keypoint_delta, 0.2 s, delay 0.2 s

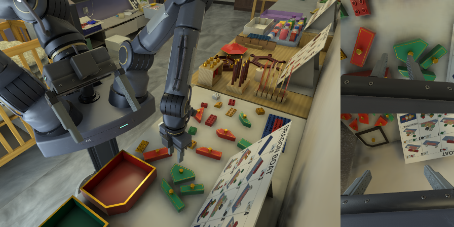R -123 256 306, 44 77 -46, 72 0 70, 110. L -2 606 517, 0 100 1, 65 1 -76, 39. Base. Camera 692, -2 63 78, 100 3 0

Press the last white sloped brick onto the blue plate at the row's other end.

R499499501501500500501501500 L500499501499501500499501500 B434547443
